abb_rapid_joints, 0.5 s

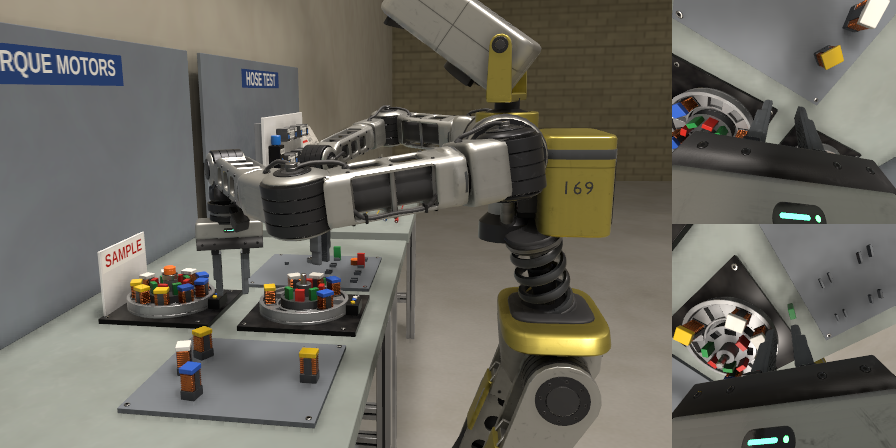R joints 95 41 -103 112 -90 80 90, 402 -146 80, 0 0 -100, -34 -94 1, 21. L joints 82 28 -81 84 -98 94 -15, 500 120 94, 0 0 -100, 94 34 0, 33. Torso joints 437. Base. Camera 116 1102 422, 19 -96 -21, -98 -19 -2
T_ROB_R: MoveAbsJ [95.1,41.4,-102.8,111.5,-89.8,80.1,89.6], vmax, fine, tool0;
T_ROB_R: g_MoveTo 21.0;
T_ROB_L: MoveAbsJ [81.5,28.2,-81.2,84.3,-98.0,93.8,-15.0], vmax, fine, tool0;
T_ROB_L: g_MoveTo 32.6;
Set_torso [436.9];
Set_base [0.0,0.0,0.0];

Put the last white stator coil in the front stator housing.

T_ROB_R: MoveAbsJ [92.2,44.0,-104.7,110.8,-93.1,77.4,81.8], vmax, fine, tool0;
T_ROB_L: MoveAbsJ [81.5,28.2,-81.2,84.2,-98.0,93.8,-14.9], vmax, fine, tool0;
